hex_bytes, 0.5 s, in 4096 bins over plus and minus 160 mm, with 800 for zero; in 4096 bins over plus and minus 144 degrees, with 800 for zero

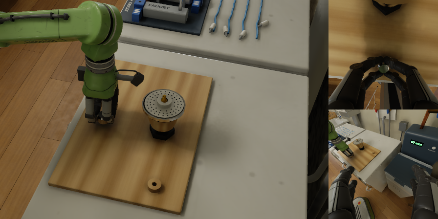R -232 539 298, 67 61 41, 45 10 -89, 126, tips 18 -74 147, 18 74 147, -18 74 147, -18 -74 147. L -102 773 739, 0 100 0, -14 0 -99, 0, tips 19 8 146, 18 -7 145, -18 -7 145, -18 9 145. Base. Camera 807, 3 71 70, 100 -5 0

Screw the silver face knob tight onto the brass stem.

80080080080080080000080080080080080080080080080080080080099A80D4508037FA77DFFF8057F57FC8008028018008037FE8007EF803800800800
